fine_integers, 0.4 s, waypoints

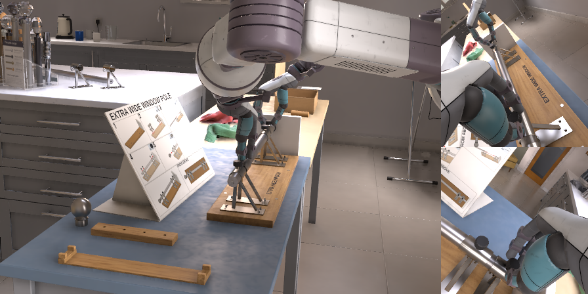R 715 -367 145, 5 2 -100, 95 32 6, 13, tips 21 41 153, 33 77 154, 8 72 154. L 626 66 144, 1 -6 -100, -16 98 -6, 14, tips 22 -39 153, 34 -74 155, 9 -75 155. Base. Camera 93 1379 533, 40 -88 -26, -91 -42 3
71502,-36698,14481,18134,25231,727,1327,2103,4086,15255,3343,7673,15414,830,7232,15412,62623,6602,14398,-2572,31231,-966,1424,2172,-3949,15319,3391,-7371,15465,853,-7454,15479,0,0,0

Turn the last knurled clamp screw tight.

71585,-36556,14438,23500,20088,595,11,2269,5302,14929,3285,7165,15299,817,6824,15230,62757,6524,14307,7636,30606,-983,0,2171,-5291,14923,3287,-6681,15178,854,-6850,15179,-3,9,4
